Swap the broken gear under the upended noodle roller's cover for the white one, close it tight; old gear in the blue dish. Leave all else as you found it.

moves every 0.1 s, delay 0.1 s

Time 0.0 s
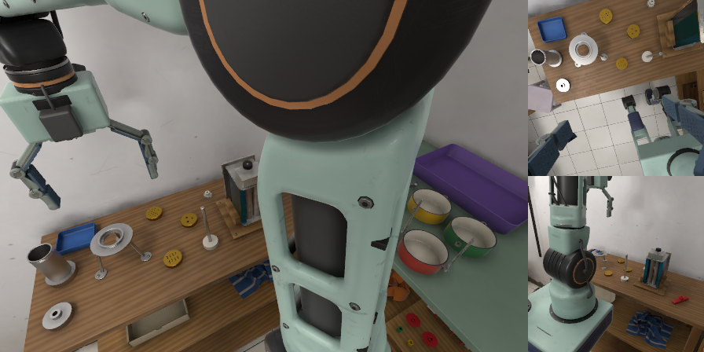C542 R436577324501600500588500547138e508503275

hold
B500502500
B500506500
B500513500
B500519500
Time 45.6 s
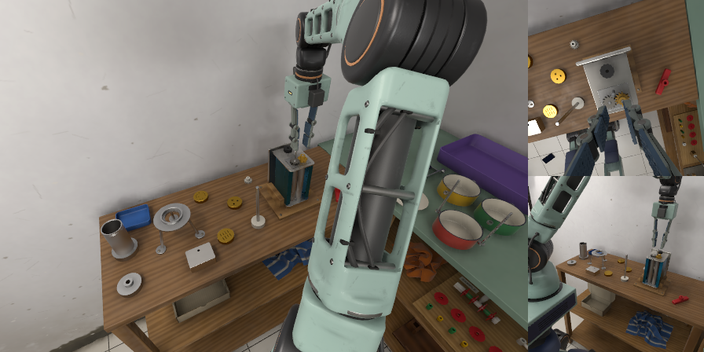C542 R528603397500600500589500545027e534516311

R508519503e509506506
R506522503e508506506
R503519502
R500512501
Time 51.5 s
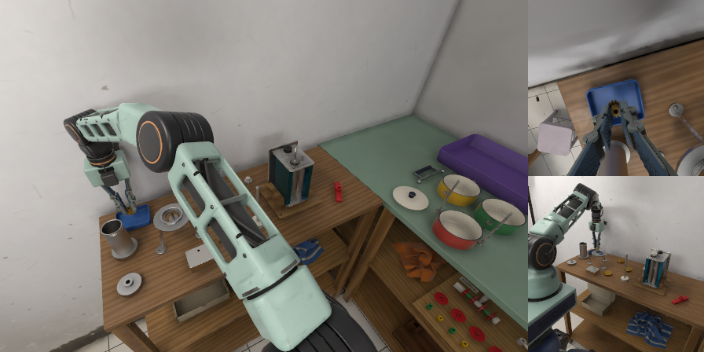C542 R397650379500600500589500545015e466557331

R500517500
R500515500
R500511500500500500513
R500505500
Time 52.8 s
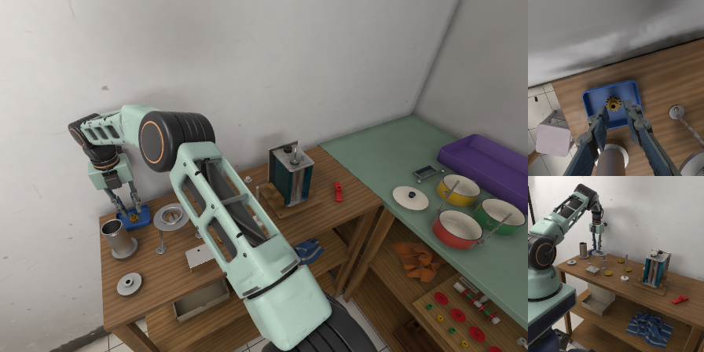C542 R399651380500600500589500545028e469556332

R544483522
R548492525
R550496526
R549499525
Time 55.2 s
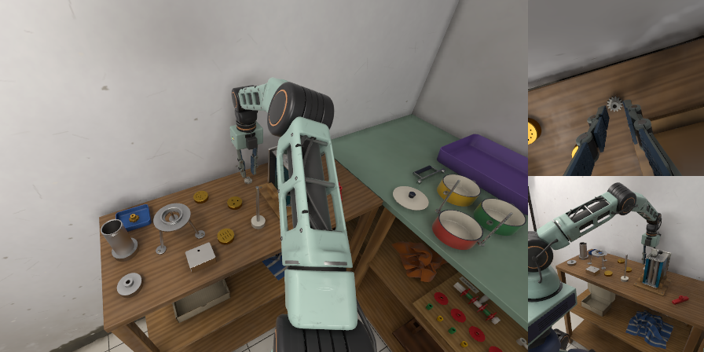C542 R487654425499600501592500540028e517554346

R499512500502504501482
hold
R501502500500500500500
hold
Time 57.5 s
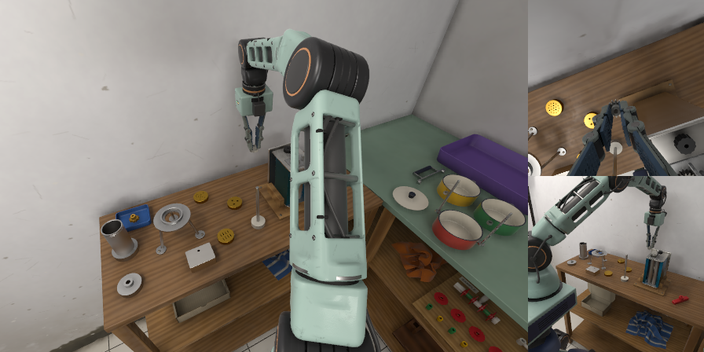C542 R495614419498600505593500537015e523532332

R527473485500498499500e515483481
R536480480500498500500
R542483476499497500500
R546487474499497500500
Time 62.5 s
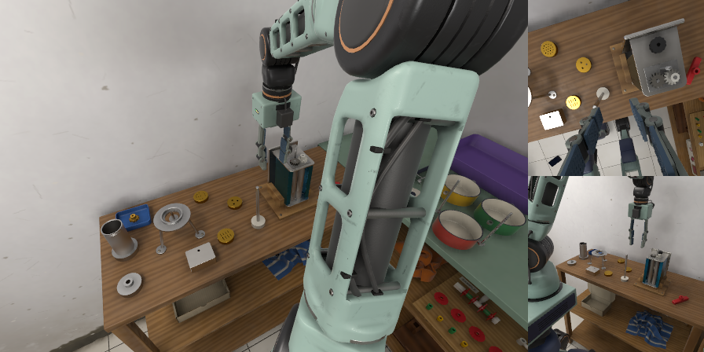C542 R504607378499600504590500544055e526507295

R459517468498500500507
R460519469
R461520470499500500507
R461523470
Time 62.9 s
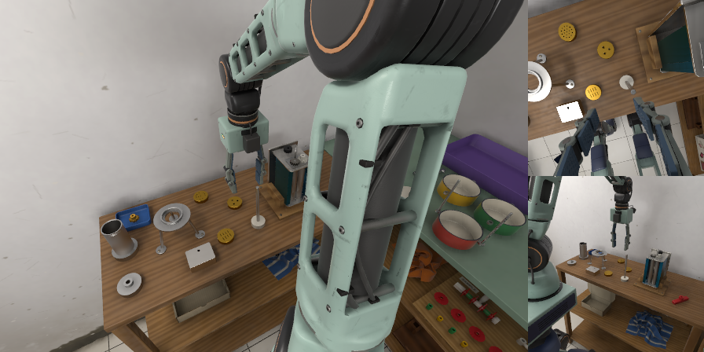C542 R488614366499600502590500544063e522506292

R461526471499499500507e494502507
R464530473
R467533475499500501507
R468536475499500501500
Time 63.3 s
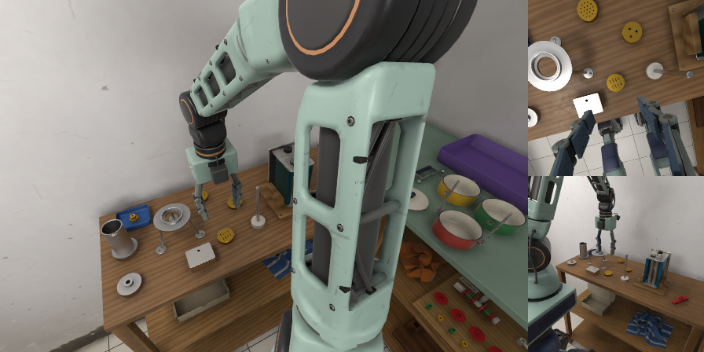C542 R472626354500600502589499545076e518507294

R470538477499500500506
R473541480499500500500
R478541483
R486535489
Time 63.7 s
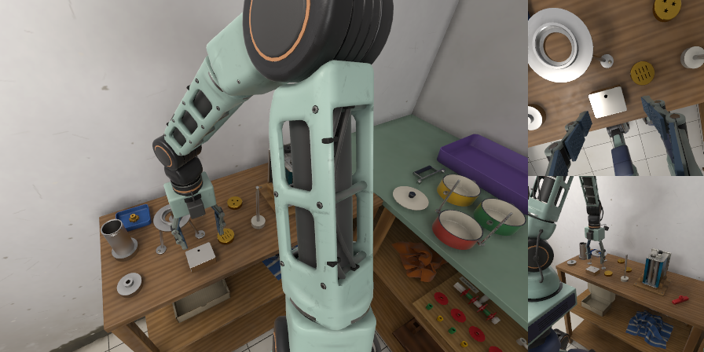C542 R460643344501600500589499545086e511511304

R494525495
R498513499
R500504500500500501503
hold
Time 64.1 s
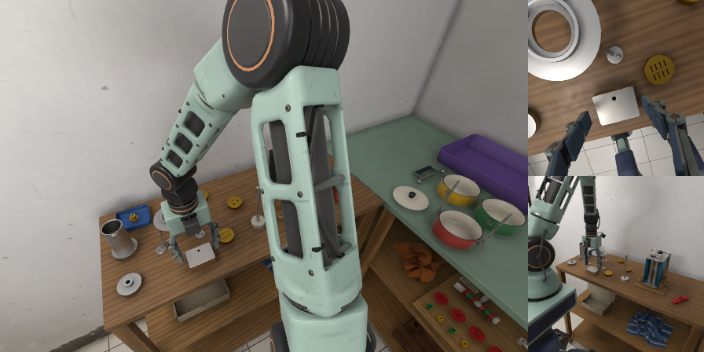C542 R457652342500600500589500545086e506516311

R500499500
hold
hold
hold
R500505501
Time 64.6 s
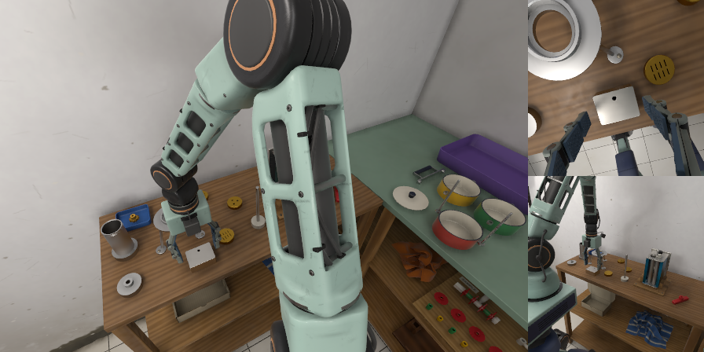C542 R457652342500600500589500545089e506516311

R501510501
R500514501
R500515500
R500514500
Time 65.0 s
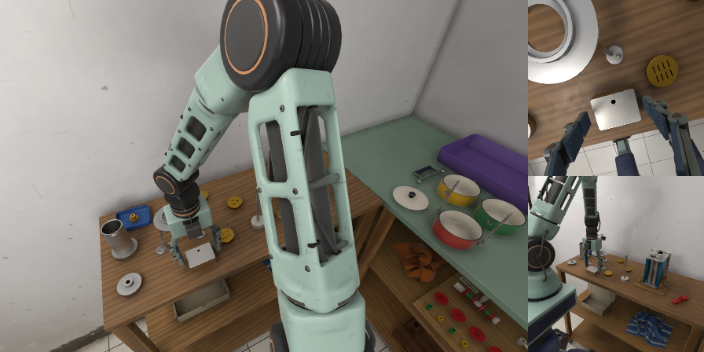C542 R457657342500600500589500545089e505517314

R500510500
hold
hold
hold
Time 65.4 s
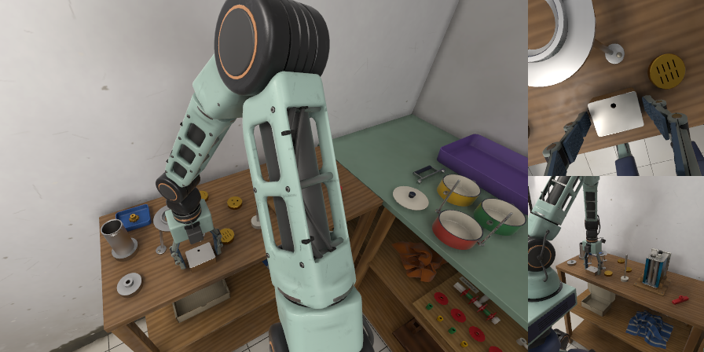C542 R457660342500600500589500545089e503519316

R500500500500500500475
hold
hold
hold
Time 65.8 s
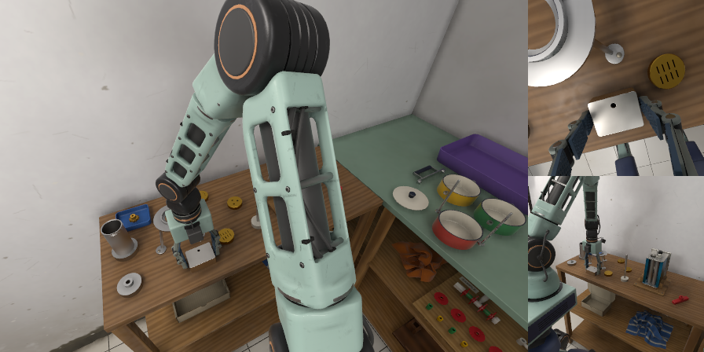C542 R457660342500600500589500545073e503519316

hold
hold
R500500500500500500492
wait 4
R500490500e507497498
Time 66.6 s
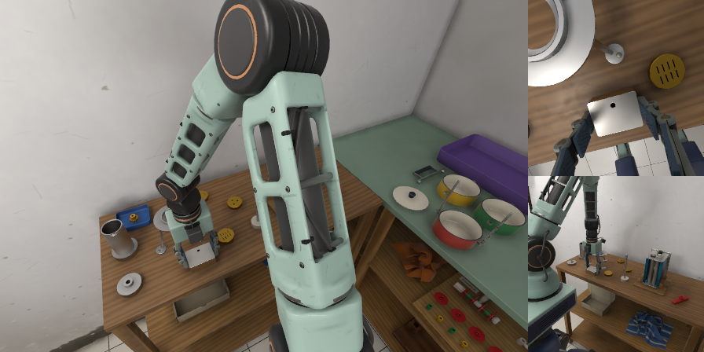C542 R457660342500600500589500545071e503519316

R501478501
R504463502
R505453504
R508448506
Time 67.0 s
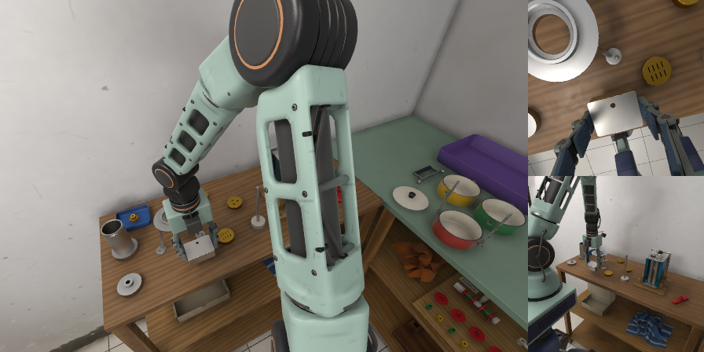C542 R459646343499600501589500545071e510513308

R511448509
R518452514
R525457521
R532466526499500499500
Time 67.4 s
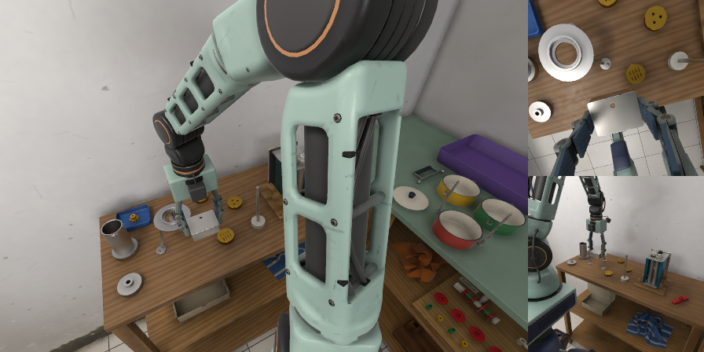C542 R465627348499600501589500545071e514508297

R537474530
R539478532
R540479532
R540480532
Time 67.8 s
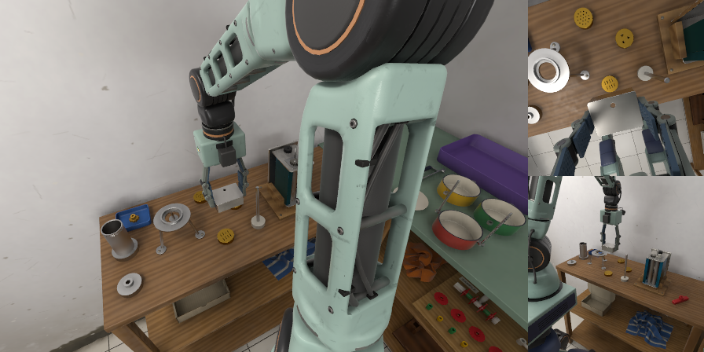C542 R480616361500600499589501545071e519506293

R540481532e514504508
R540481533e515505510
R540481532e514506512
R541482533e514507514
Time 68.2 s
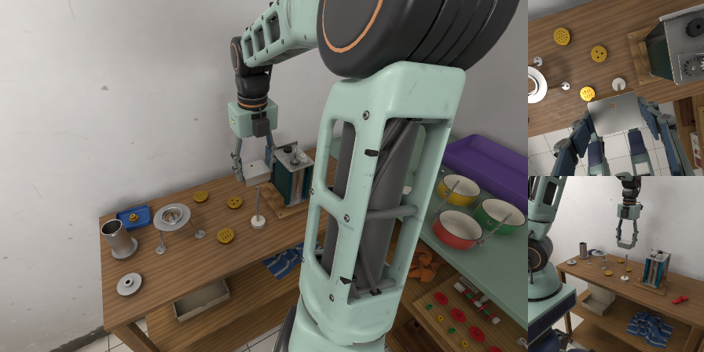C542 R498607375500600499589501545071e524507296

R542485533e515509517
R541489533e516511520
R541493533
R539500531
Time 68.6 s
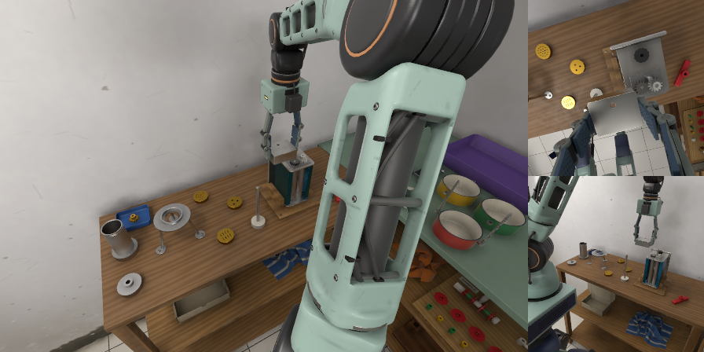C542 R516601389500600499589501545071e531512304

R532508526
R519516516
R508521507
R501519502
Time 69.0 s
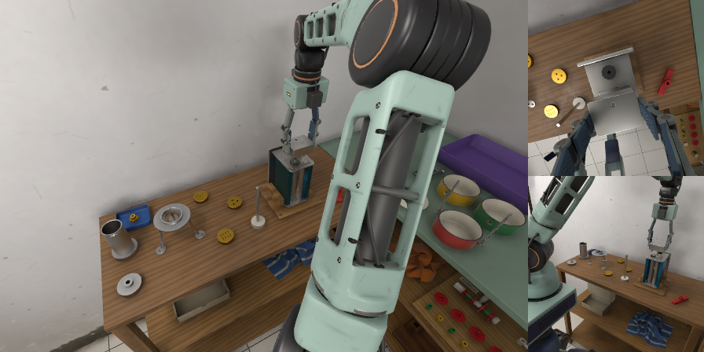C542 R527606398500600499589501545071e537518312

R500514500
R500507500
hold
hold
